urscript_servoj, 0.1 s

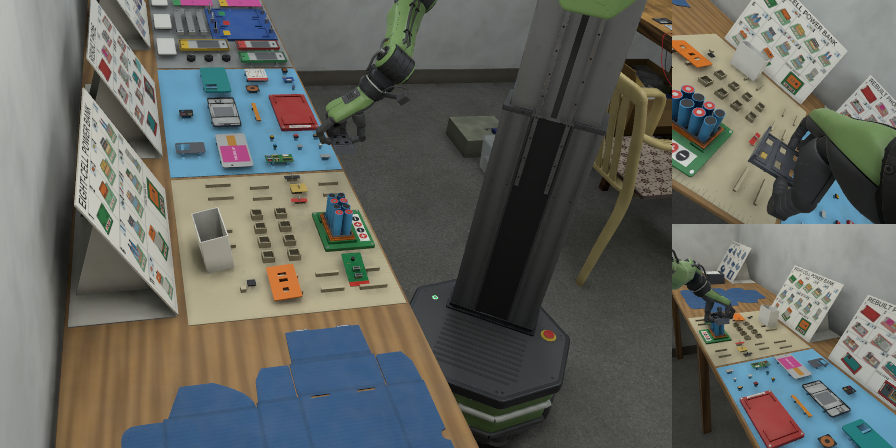R joints -26 42 110 -70 74, 319 -434 131, -6 -5 -100, 62 -79 0, 25, tips 16 19 106, 16 75 107, 6 44 63, -10 42 56. Torso joints 902. Base. Camera 1647 8 922, -77 -25 -59, -37 92 10
servoj([-0.4578, 0.7322, 1.9178, -1.2253, 1.2932])
rq_move(188)
set_thumb([0.016, 0.019, 0.106])
set_index([0.016, 0.075, 0.107])
set_middle([0.006, 0.044, 0.063])
set_ring([-0.010, 0.042, 0.056])
set_torso([0.902])
set_base([0.000, 0.000, 0.0000])

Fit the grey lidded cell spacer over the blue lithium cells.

servoj([-0.4516, 0.7298, 1.9166, -1.2291, 1.2873])
rq_move(228)
set_thumb([0.016, 0.026, 0.105])
set_index([0.017, 0.068, 0.105])
set_middle([0.006, 0.045, 0.063])
set_base([0.000, 0.000, 0.0668])
